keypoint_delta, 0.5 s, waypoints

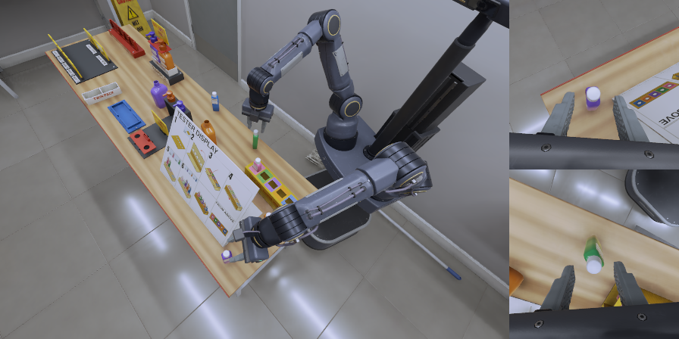R 43 711 637, 0 100 0, 94 0 -35, 46. L -28 697 151, -59 80 -10, -17 0 99, 46. Base. Camera 841, 4 85 52, 100 -5 0

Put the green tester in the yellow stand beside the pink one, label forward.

R500525499507500497490500503 L500500500 B500500500
